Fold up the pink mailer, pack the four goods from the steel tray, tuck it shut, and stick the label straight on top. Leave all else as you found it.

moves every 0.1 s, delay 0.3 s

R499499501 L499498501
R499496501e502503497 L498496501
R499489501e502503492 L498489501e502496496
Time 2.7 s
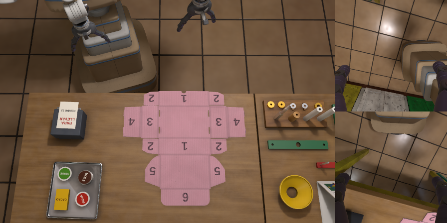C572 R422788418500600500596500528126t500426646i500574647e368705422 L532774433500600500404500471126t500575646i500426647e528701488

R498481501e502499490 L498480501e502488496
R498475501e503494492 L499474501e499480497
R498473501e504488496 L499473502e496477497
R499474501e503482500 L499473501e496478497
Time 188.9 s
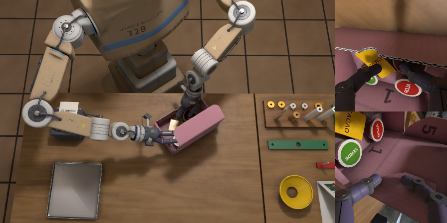C572 R514793317590543496543410509030t500476646i500523647e399744328 L521812346486591462579533551029t500523646i500477646e566730411

hold
hold
hold
hold
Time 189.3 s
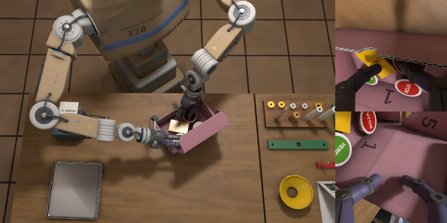C572 R518793315591541493542409505031t500476646i500524647e401745328 L521812346486591462579533551029t500523646i500477646e566730411

Ri500502500
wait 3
R493499507499497501500t500492500i500511501e496495500
R486499514497494502500i500512500e490491501
R480500518496492502500i500511500e483494504
R476500518495490503500i500507500e481494505 L500501502
R476499512496488503500i500504500 L500496502
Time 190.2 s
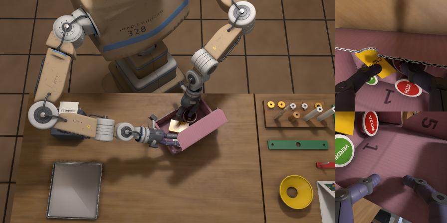C572 R516793316590542495543410508039t500472646i500528647e401744328 L522812346486591462579534551029t500523646i500477646e566730411

R477499503498488502500i500501500 L502489503500501502500
R468499490500488503500 L504479504
R461498480501487504500i500498500 L507471506t500497499
R468497481501486502500i500496500 L511465511t500495498
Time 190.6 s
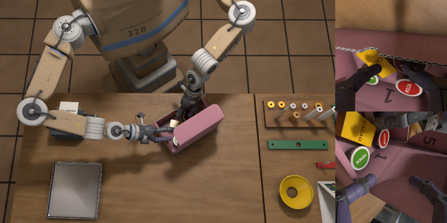C572 R506794322589545505544412519051t500469646i500536647e393741330 L521811346486591462579534551033t500527647i500477646e566730411

R480494484500485499500i500495500 L517462515500501500500
R499484486497483494500 L518475515498505501500
R512472484493480487500 L518490514496510501500
R520464481491479481500 L517499513492517502500e531507524
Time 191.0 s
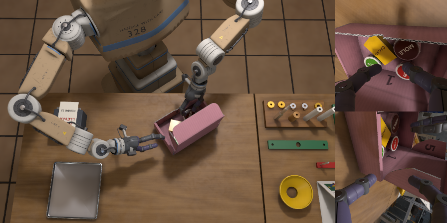C572 R491793314585547525540413528048t500469646i500533647e389737331 L526796350484591462579535550030t500524646i500477646e573721416

R523459480491481477500 L517500512487524503500e536511532
R521462482491484478500 L517501512482529505500
R516470487493489482500 L516501512477532505500
R509482494496494489500 L516501512471534505500
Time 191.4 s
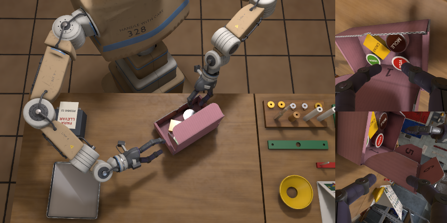C572 R497781307584532544511411544046t500468646i500532647e400737327 L532794354474587457586540530030t500524646i500477646e583721424

L516501511467533506500
L515501510464530505500
L514502509462527504500
L511503507464522503500
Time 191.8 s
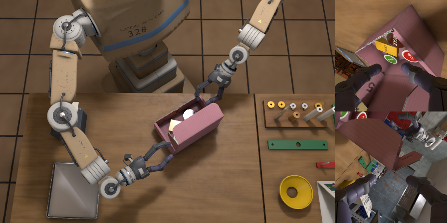C572 R503770302582518554485416552046t500468646i500531647e417740325 L539794359442562447581545464030t500524646i500477646e600735447

L509503506468517502500
L507502505474512501500
L504502504480508500500
L501504502488504500500
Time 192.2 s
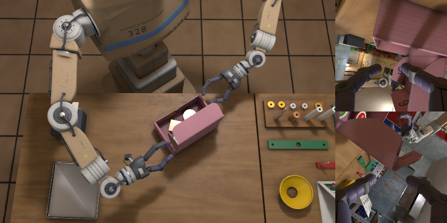C572 R503770302583518553485415551046t500468646i500531647e417740325 L544795362421531446560517422030t500524646i500477646e602747455

L498506501495502500500
L496511499
L495513498
L497509499
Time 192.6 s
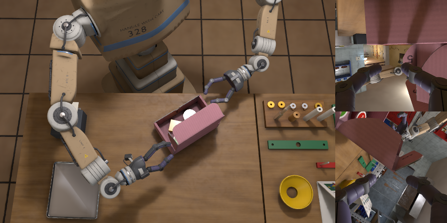C572 R503770302583518553485415551046t500468646i500531647e417740325 L545796363417520448553501415030t500524646i500477646e600752454

L499502501
hold
hold
hold
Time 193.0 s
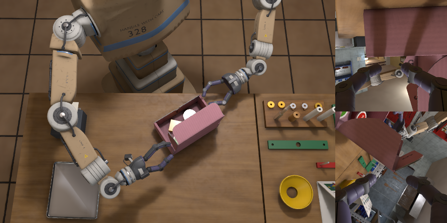C572 R503770302583518553485415551046t500468646i500531647e417740325 L544801362417520448553501415030t500524646i500477646e599755452

hold
R507498507500500499500 L499500501
R515497513500499499500 L499502501500499500500
R520496517499499499500 L499504501
R523495519499499499500 L499505501
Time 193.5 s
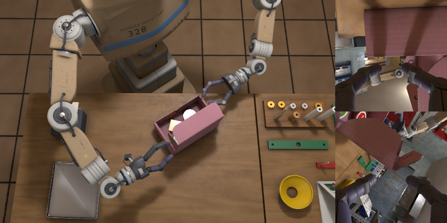C572 R503770302583518553485415551046t500468646i500531647e417740325 L544801362417520448553501415030t500524646i500477646e599755452

R524495520498499498500 L499505501
R523496522496499497500 L499506501499499500500
R515497520492499495500 L499506502
R508499519488498492500 L499508502501499499500
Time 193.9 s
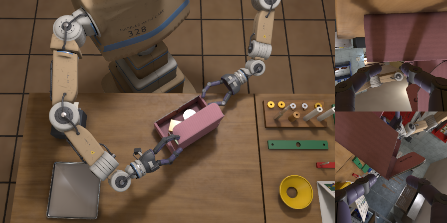C572 R513769309582517555483416552046t500468646i500531647e419740325 L544803362417520447554501416030t500524646i500477646e598756452

R496503521483497489500 L499510502t500500501i500499501
R486507524478496486500 L499511502502499499500
R482510524474495483500e478496501
R484513521473494482500 L499511502
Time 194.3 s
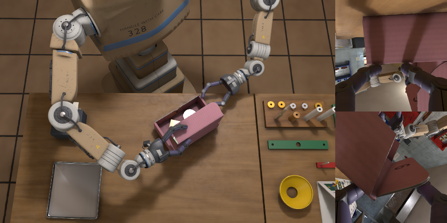C572 R518770319582517554472430565046t500468646i500531647e416740325 L543803362418519446555499416029t500523646i500478646e597757452

R486516518475494483500 Lt500501500
R486520518476494485500i500499500 Li500499501
R487522515479495487500
R490523512481496488500
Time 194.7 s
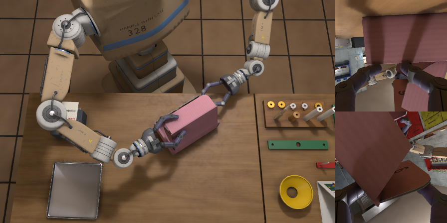C572 R511775328582517554452469582047t500468646i500532647e407739326 L543804362418518446555499416029t500523646i500478646e597758452

R492524509483497489500i500497499 Li500498501
R494523506486497491500
R495523504488497492500
R496521503488497493500i500495499
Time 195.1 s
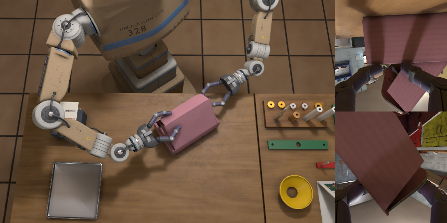C572 R507785334582517554445504583048t500468646i500533647e405741326 L543804362418518446555499416029t500523646i500478646e597758452

R497518502489498494500t500501499
R497515502490499494500t500504499 Lt500501501
R497511501492499495500t500507499i500489498 Li500497502
R497508501495499497500t500510498i500484496
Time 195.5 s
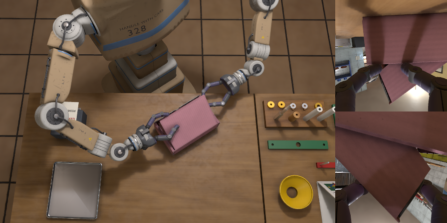C572 R505794336582517555443525578049t500468646i500534647e407746327 L543804362418518446555499416029t500523646i500478646e597758452

R497505500t500510498i500483496
R498502499t500508498i500487497 Lt500502500i500497501
R499501499500500501500t500506499i500494499
Rt500504499i500497499
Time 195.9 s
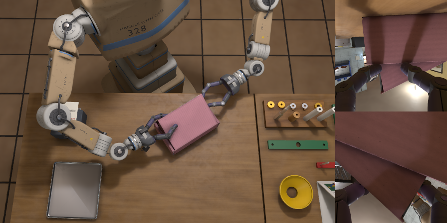C572 R504797337582516554444535575045t500470646i500531646e407747327 L544804362418518446555499416029t500523646i500478647e597758452

Rt500503500i500499500 Li500496501
Rt500502500i500499500
Rt500501500
hold
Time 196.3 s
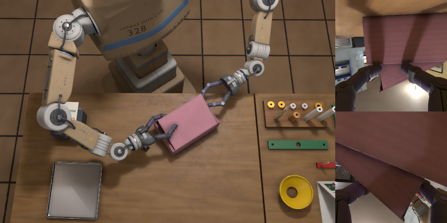C572 R504797337582517554444536574046t500469646i500532647e407748327 L543804362418518446555499416029t500523646i500478646e597758452

Rt500502499i500494499 Lt500502501i500496502
Rt500504499i500492498
R499499499t500502499i500496499
R498500501502501501500t500500501i500499500
R497500503502501502500t500498500i500503500
R496500504502500502500t500497500i500504500 Lt500503501
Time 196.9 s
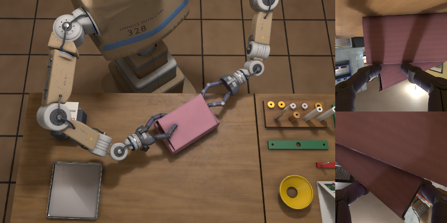C572 R504798337582517555443535575048t500469646i500534647e407747327 L543804362418518446555499416029t500523646i500478646e597758452

R496500505502500502500t500491500i500508500 Lt500503500
R495501507t500490499i500506500 Li500495501
R495502507t500492499 Li500495502
R495503507500500501500i500501500
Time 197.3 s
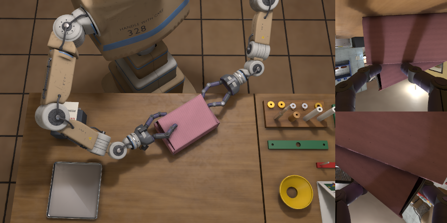C572 R503798338582517554443532576057t500464647i500537647e406747327 L543804362418518446555499416029t500523646i500477647e597758452

R495506508499500503500 Lt500503501
R494510508497500505500t500503500
R494512508496500505500t500506500
R495512506496500505500t500507500e499498500 Li500494502
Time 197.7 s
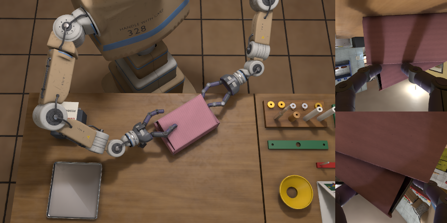C572 R501799341582518554443531576075t500451646i500542647e404746327 L543804362418518446555499416029t500523646i500478646e597758452

R497511504497499504500t500508500e498502501
R498509503498499503500t500507500e500504501
R499508502499500503500t500506500
R499506501499500502500t500505500
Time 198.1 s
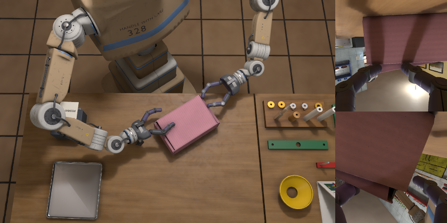C572 R499805343581527553441531574072t500454646i500542647e403745327 L543804362418518446555499416029t500523646i500478646e597758452

R499504501 Li500493502
hold
hold
Rt500505501
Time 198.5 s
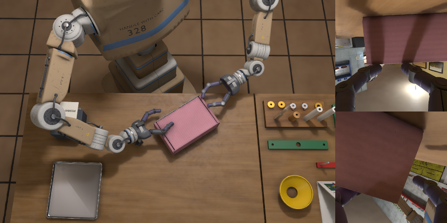C572 R499808344580530553440531573069t500457646i500542647e403746328 L543804362418518446555499416029t500523646i500478646e597758452

hold
Rt500506500
R500502501 Li500492502
R500499501t500512500i500490500 L499508502t500496501i500502501
R499492501t500512500i500488500 L500504502t500496500i500504500
R499485501501500502500t500512500i500488500 L501497503502500498500t500495500i500505500
R498480501501501502500t500513499i500487499 L502490504t500493499i500506499
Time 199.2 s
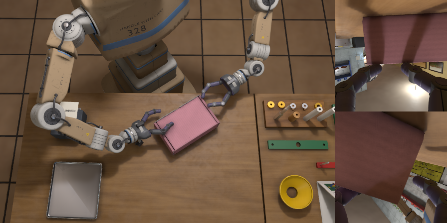C572 R499807343580530552440532573065t500458646i500541647e403745327 L543803362418518446555499416029t500523646i500478647e597758452

R495477499505505503500t500507498i500489497 L503482505i500506500
R489477496512512507500t500503500i500496500 L505476506t500495500i500505500
R483477492519518510500t500507499i500490498 L507474507t500495500i500505500e508483506
R478477488524523512500t500516495i500478492 L509473507t500495500i500505500
